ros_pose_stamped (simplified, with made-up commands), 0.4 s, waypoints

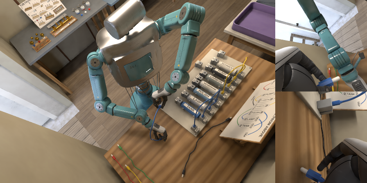R 573 -99 34, 56 -24 -79, 56 81 16, 17, tips 16 25 125, 15 69 125, 6 44 74. L 466 -26 310, 40 -24 -88, 52 85 0, 2, tips 15 -35 124, 16 -60 125, 6 -45 63. Base. Camera 795 -135 1147, -50 4 -87, 42 89 -20
right_pose: {position: {x: 0.5729, y: -0.0985, z: 0.0340}, orientation: {x: 0.306, y: 0.895, z: -0.021, w: 0.323}}
right_gripper: {position: 0.0168}
right_thumb: {thumb_x: 0.0157, thumb_y: 0.0247, thumb_z: 0.1245}
right_index: {index_x: 0.0155, index_y: 0.0692, index_z: 0.1251}
right_middle: {middle_x: 0.0062, middle_y: 0.0439, middle_z: 0.0736}
left_pose: {position: {x: 0.4665, y: -0.0264, z: 0.3104}, orientation: {x: 0.265, y: 0.934, z: -0.064, w: 0.233}}
left_gripper: {position: 0.0024}
left_thumb: {thumb_x: 0.0151, thumb_y: -0.0353, thumb_z: 0.1240}
left_index: {index_x: 0.0156, index_y: -0.0601, index_z: 0.1251}
left_middle: {middle_x: 0.0065, middle_y: -0.0451, middle_z: 0.0625}
base: {forward: 0.0000, left: 0.0000, turn_left: 0.000}

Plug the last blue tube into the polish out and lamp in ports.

right_pose: {position: {x: 0.5653, y: -0.0986, z: 0.0337}, orientation: {x: 0.351, y: 0.872, z: 0.004, w: 0.341}}
right_gripper: {position: 0.0175}
right_thumb: {thumb_x: 0.0156, thumb_y: 0.0246, thumb_z: 0.1246}
right_index: {index_x: 0.0153, index_y: 0.0690, index_z: 0.1250}
right_middle: {middle_x: 0.0062, middle_y: 0.0441, middle_z: 0.0738}
left_pose: {position: {x: 0.4666, y: -0.0263, z: 0.3104}, orientation: {x: 0.265, y: 0.934, z: -0.064, w: 0.233}}
left_gripper: {position: 0.0000}
left_thumb: {thumb_x: 0.0173, thumb_y: -0.0507, thumb_z: 0.1189}
left_index: {index_x: 0.0187, index_y: -0.0451, index_z: 0.1200}
left_middle: {middle_x: 0.0064, middle_y: -0.0451, middle_z: 0.0632}
base: {forward: 0.0000, left: 0.0001, turn_left: 0.000}
